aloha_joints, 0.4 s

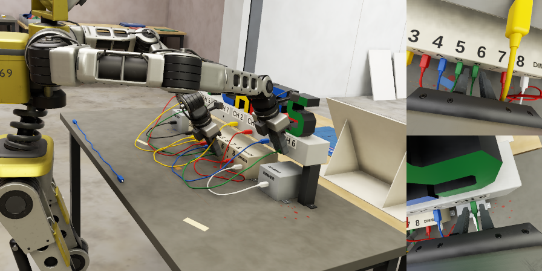R joints 93 30 -106 64 -95 51 -153, 668 -195 153, 49 10 -86, 20 -98 0, 24. L joints 91 12 -123 80 -118 57 -83, 569 73 46, 49 10 -87, 21 -98 0, 24. Torso joints 445. Base. Camera 84 -1263 557, 29 90 -31, 96 -28 8
[1.595, 0.208, -2.139, 1.390, -2.054, 0.994, -1.456, 0.22, 1.630, 0.522, -1.853, 1.121, -1.651, 0.883, -2.662, 0.22, 0.445, 0.000, 0.000, 0.000]

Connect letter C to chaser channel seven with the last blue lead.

[1.666, 0.227, -2.115, 1.552, -2.044, 1.121, -1.305, 0.22, 1.699, 0.611, -1.877, 1.307, -1.716, 0.926, -2.508, 0.22, 0.445, 0.000, 0.000, 0.000]
